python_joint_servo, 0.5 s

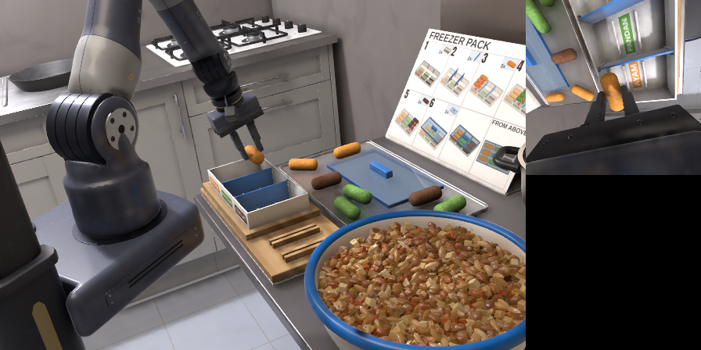R joints -5 38 111 -25 22 -30, 457 1 869, 21 -14 -97, -81 53 -25, 29. Torso joints 526. Base. Camera -454 -709 1347, 72 55 -43, 54 -83 -14
arm.servo_j([-0.088, 0.660, 1.930, -0.431, 0.378, -0.518])
arm.gripper.move(0.029)
torso.move(0.526)
base.move(0.000, 0.000, 0.000)

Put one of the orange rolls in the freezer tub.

arm.servo_j([-0.089, 0.734, 1.923, -0.518, 0.321, -0.413])
arm.gripper.move(0.020)
